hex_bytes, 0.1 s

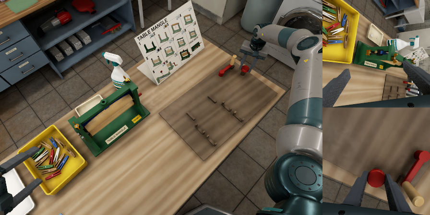R 443 929 765, 0 100 0, -87 0 49, 41. L -455 695 166, 25 62 74, 20 -79 59, 128. Base. Camera 994, -3 87 49, 100 4 0

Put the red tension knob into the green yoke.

7FC7F97A8800800800FE3800800800800800800000800800800
